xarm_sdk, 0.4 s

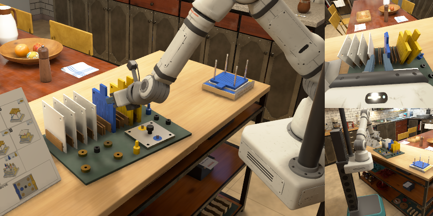R 414 536 179, 81 31 -50, 35 -94 -1, 24. Base. Camera -692 854 775, 80 -36 -48, -38 -92 5
arm.set_servo_cartesian([413.5, 535.6, 179.5, -178.6, -59.9, 19.2])
arm.set_gripper_position(183)
base.move(0.0, 0.0, 0.0)

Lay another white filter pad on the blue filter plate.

arm.set_servo_cartesian([416.4, 573.3, 133.1, -179.7, -59.8, 20.1])
